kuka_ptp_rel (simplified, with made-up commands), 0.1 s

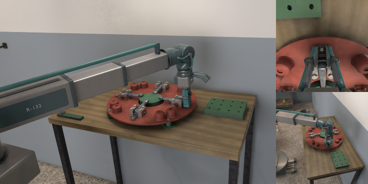R joints 30 91 179 179 -2 -89 -120, 757 -424 870, 0 -5 -100, -100 0 0, 20. Torso joints 597. Camera -374 -805 1468, 80 44 -41, 44 -89 -9

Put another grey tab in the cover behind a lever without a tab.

GRIP(30.0)
